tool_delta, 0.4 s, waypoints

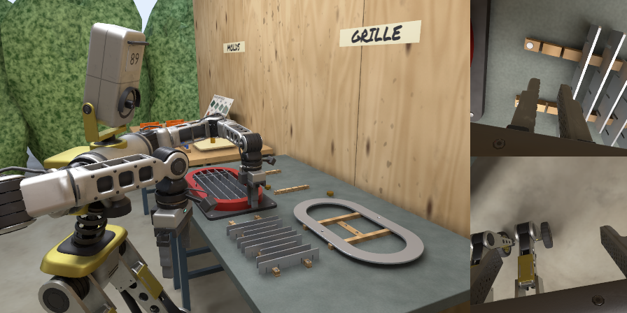R -139 413 703, 0 100 0, -18 0 -98, 110. L 42 485 1157, 0 100 1, 38 1 -93, 21. Base. Camera 569, -1 27 96, 100 4 0

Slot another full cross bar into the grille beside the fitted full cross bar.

R500500500500500500500 L498542518500500500500 B500500500
